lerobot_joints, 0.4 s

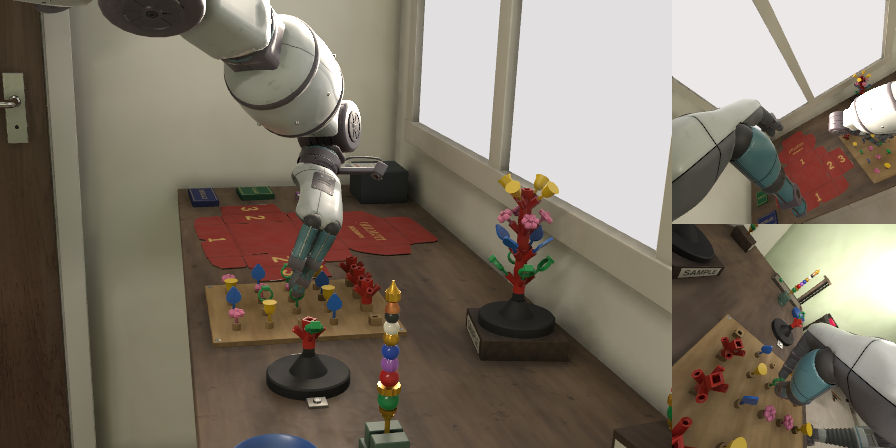R joints 102 2 -126 56 -79 105 -35, 708 -54 51, -34 -6 -94, -14 -98 11, 0, tips 21 44 153, 25 71 156, 8 55 93. L joints 90 52 -37 121 67 -110 51, 611 251 537, 0 0 -100, -100 0 0, 119, tips 22 14 152, 30 -130 154, 6 -130 154. Torso joints 527. Camera 481 -1182 463, 23 93 -27, 97 -24 2
{"right_j1.pos": 101.8, "right_j2.pos": 1.7, "right_j3.pos": -125.9, "right_j4.pos": 56.4, "right_j5.pos": -79.3, "right_j6.pos": 104.7, "right_j7.pos": -35.3, "right_grip.pos": 0, "right_thumb_x.pos": 21.4, "right_thumb_y.pos": 43.8, "right_thumb_z.pos": 153.5, "right_index_x.pos": 24.5, "right_index_y.pos": 71.0, "right_index_z.pos": 155.5, "right_middle_x.pos": 8.5, "right_middle_y.pos": 54.7, "right_middle_z.pos": 93.3, "left_j1.pos": 90.0, "left_j2.pos": 52.1, "left_j3.pos": -37.2, "left_j4.pos": 121.2, "left_j5.pos": 67.1, "left_j6.pos": -109.8, "left_j7.pos": 50.6, "left_grip.pos": 100, "left_thumb_x.pos": 21.5, "left_thumb_y.pos": 13.6, "left_thumb_z.pos": 151.9, "left_index_x.pos": 29.9, "left_index_y.pos": -129.6, "left_index_z.pos": 153.6, "left_middle_x.pos": 5.8, "left_middle_y.pos": -130.1, "left_middle_z.pos": 154.5, "t1.pos": 527.2}

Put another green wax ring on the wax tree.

{"right_j1.pos": 102.3, "right_j2.pos": 1.9, "right_j3.pos": -125.8, "right_j4.pos": 57.1, "right_j5.pos": -79.1, "right_j6.pos": 104.9, "right_j7.pos": -35.1, "right_grip.pos": 0, "right_thumb_x.pos": 22.4, "right_thumb_y.pos": 54.1, "right_thumb_z.pos": 149.7, "right_index_x.pos": 25.5, "right_index_y.pos": 61.3, "right_index_z.pos": 151.6, "right_middle_x.pos": 8.5, "right_middle_y.pos": 54.2, "right_middle_z.pos": 88.1, "left_j1.pos": 90.0, "left_j2.pos": 52.1, "left_j3.pos": -37.2, "left_j4.pos": 121.2, "left_j5.pos": 67.1, "left_j6.pos": -109.8, "left_j7.pos": 50.7, "left_grip.pos": 100, "left_thumb_x.pos": 21.5, "left_thumb_y.pos": 13.6, "left_thumb_z.pos": 151.9, "left_index_x.pos": 29.9, "left_index_y.pos": -129.6, "left_index_z.pos": 153.6, "left_middle_x.pos": 5.8, "left_middle_y.pos": -130.1, "left_middle_z.pos": 154.5, "t1.pos": 527.2}
